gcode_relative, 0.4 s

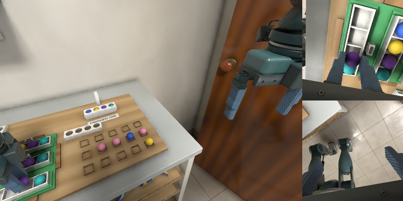R 323 -258 255, 0 0 -100, 0 -100 0, 110. L 334 300 69, 1 0 -100, 94 34 1, 26. Base. Camera 116 -10 449, 81 -10 -58, -12 -99 0

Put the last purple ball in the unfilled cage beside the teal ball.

T2 G91 G1 X0.6 Y0.2 Z-10.5 A0.0 B0.0 C0.0 S23.7
